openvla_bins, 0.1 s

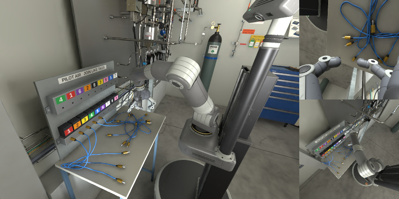R -30 68 997, 17 81 56, -98 8 19, 38, tips 0 -32 158, 30 124 157, 0 29 160, -30 125 156. Camera 1353, 6 -89 -45

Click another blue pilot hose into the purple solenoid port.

126 129 127 124 111 119 63 128 128 128 128 128 128 128 128 128 128 128 128
